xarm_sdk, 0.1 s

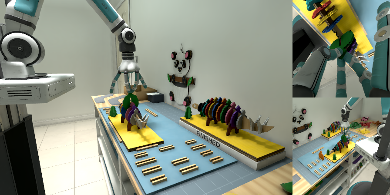R 452 122 230, 3 0 -100, 28 -96 1, 2, tips 0 -8 146, 96 -31 142, 6 8 147, -6 8 146, -89 -29 145. Base. Camera 435 -670 371, 12 97 -22, 99 -13 -1
arm.set_servo_cartesian([452.0, 122.0, 229.8, 179.5, -1.9, 16.4])
arm.set_gripper_position(13)
arm.move_thumb(0.0, -8.2, 145.9)
arm.move_index(96.4, -31.3, 142.1)
arm.move_middle(6.3, 7.6, 146.6)
arm.move_ring(-5.5, 7.7, 146.3)
arm.move_little(-89.0, -29.3, 145.1)
base.move(0.0, 0.0, 0.0)

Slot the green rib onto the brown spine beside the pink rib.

arm.set_servo_cartesian([452.7, 122.3, 223.0, 179.6, -1.8, 16.4])
arm.set_gripper_position(40)
arm.move_thumb(0.0, 13.3, 130.9)
arm.move_index(96.0, -31.2, 142.4)
arm.move_middle(-4.5, -8.8, 134.1)
arm.move_ring(7.4, -11.1, 130.4)
arm.move_little(-88.9, -29.3, 145.2)
